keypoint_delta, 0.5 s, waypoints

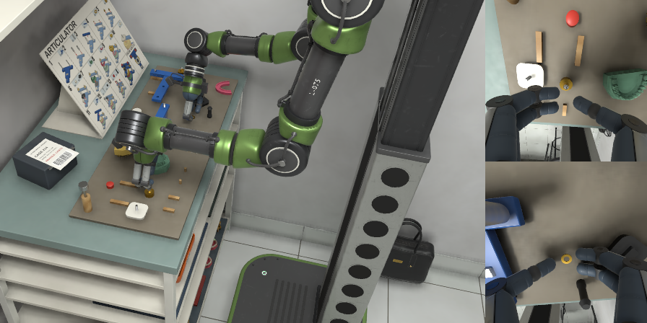R -76 1072 1343, 0 100 1, 21 0 98, 27, tips 0 -23 129, 12 21 131, -12 21 131. L -166 1019 1005, 0 100 0, 20 0 98, 18, tips 0 18 130, 12 -17 130, -12 -17 130. Base. Camera 1947, 5 68 73, 100 -8 0

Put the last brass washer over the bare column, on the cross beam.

R502507504499500493500501502t500500500i500500500m500500500 L500500500t500500500i500500500m500501500 B500500500
